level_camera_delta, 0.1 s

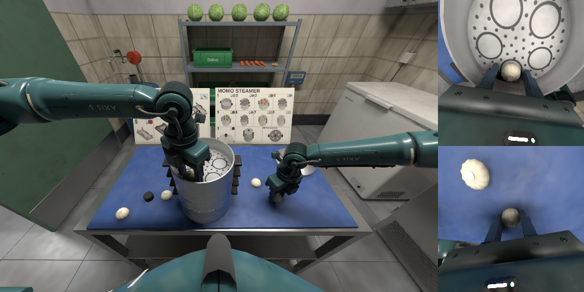R 216 496 300, -1 100 0, 92 0 39, 36. L -78 318 255, 1 100 1, 82 0 -57, 52. Base. Head 0 40. Camera 526, 0 64 77, 100 0 0

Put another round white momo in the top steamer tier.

R500487500500500500497 L500487500 B500500500
